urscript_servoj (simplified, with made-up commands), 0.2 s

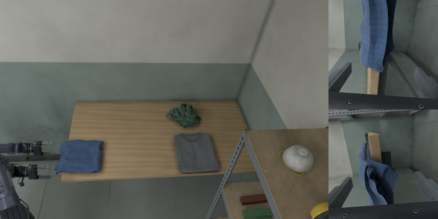R joints -58 102 -16 69 -60 90 65, 445 6 -16, 52 -84 -15, -8 13 -99, 110. L joints 53 91 51 78 24 31 -44, 607 115 -16, 52 -84 -15, -8 13 -99, 110. Torso joints 517. Base. Camera -201 -998 1603, 67 25 -70, 41 -91 8
right: servoj([-1.0177, 1.7853, -0.2734, 1.1967, -1.0465, 1.5639, 1.1283])
right: rq_move(1)
left: servoj([0.9285, 1.5889, 0.8873, 1.3549, 0.4103, 0.5360, -0.7747])
left: rq_move(1)
set_torso([0.517])
set_base([0.000, 0.000, 0.0000])

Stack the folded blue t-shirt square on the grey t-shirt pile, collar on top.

right: servoj([-1.0102, 1.7800, -0.2803, 1.2097, -1.0525, 1.5525, 1.1323])
left: rq_move(0)
set_base([0.000, 0.000, -0.0001])
